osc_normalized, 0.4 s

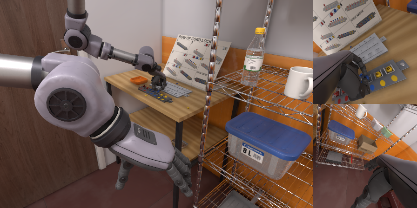R 167 -271 969, 0 0 -100, 100 0 0, 96, tips 15 -12 123, 26 105 124, 5 106 125, -16 106 122, -40 102 103. L 315 466 829, -14 -8 -99, -77 -62 15, 0, tips 15 -34 108, 22 -54 110, 5 -44 67, -12 -41 59, -27 -39 53. Base. Camera 131 -546 1273, 15 88 -45, 98 -17 -1

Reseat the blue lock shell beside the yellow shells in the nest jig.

[0.000, 0.000, 0.000, 0.000, 0.000, 0.000, -1.00, 0.000, 0.000, 0.000, 0.000, 0.000, 0.000, 0.000, 0.000, 0.000, 0.000, 0.000, 0.000, 0.000, 0.000, 0.000, -0.001, -0.003, -0.040, -0.029, 0.041, 0.000, 1.00, 0.000, 0.000, 0.000, 0.000, 0.000, 0.000, 0.000, 0.000, 0.000, 0.000, 0.000, 0.000, 0.000, 0.000, 0.000, 0.000, 0.000, 0.000]
